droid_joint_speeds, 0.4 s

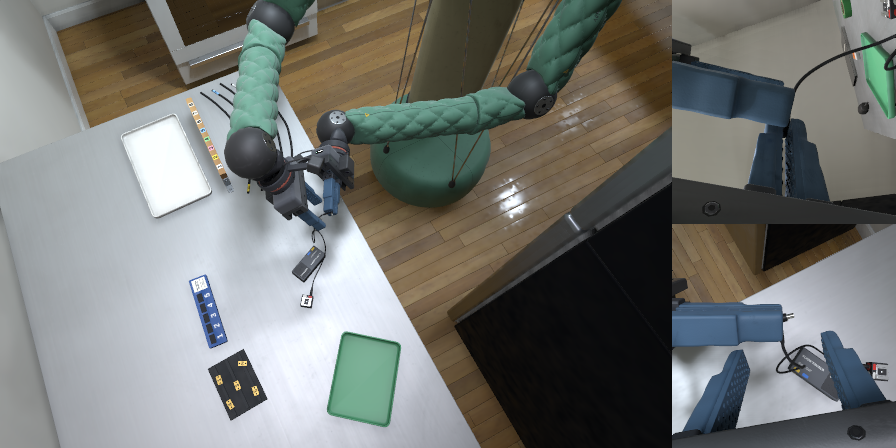R joints 30 33 -16 94 70 -99 91, 810 -306 149, 5 54 -84, 91 33 27, 56. L joints 31 -8 -64 78 -71 -74 -38, 793 -281 145, 98 16 12, 2 52 -85, 5. Torso joints 882. Camera 1159 -193 1002, -36 -8 -93, -21 98 0

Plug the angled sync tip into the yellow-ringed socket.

[0.18, 0.06, -0.20, -0.15, -0.13, -0.07, -0.37, 0.49, -0.07, 0.18, 0.05, 0.25, 0.15, 0.19, 0.08, 1.00, 0.000]
